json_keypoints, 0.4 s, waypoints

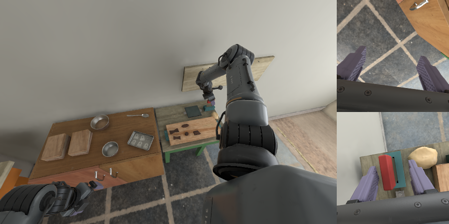R 52 -811 104, -41 -24 -88, -50 86 0, 56. L 520 18 177, 3 -6 -100, -32 -95 4, 94. Base. Head -72 53. Camera 183 -71 829, 19 -58 -80, -95 -31 0
{"right": {"points": [100.4, -782.2, 210.3, 70.8, -843.6, 104.4, 32.6, -777.9, 104.3]}, "left": {"points": [516.4, 24.7, 296.5, 501.5, -35.9, 179.2, 538.0, 72.0, 174.2]}, "base": [0.0, 0.0, 0.000], "head": [-1.257, 0.921]}

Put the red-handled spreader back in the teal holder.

{"right": {"points": [112.3, -775.3, 236.1, 82.6, -836.7, 130.3, 44.4, -771.0, 130.2]}, "left": {"points": [516.2, 24.5, 296.4, 501.3, -36.1, 179.1, 537.8, 71.8, 174.1]}, "base": [-0.1, 0.0, 0.000], "head": [-1.256, 0.920]}
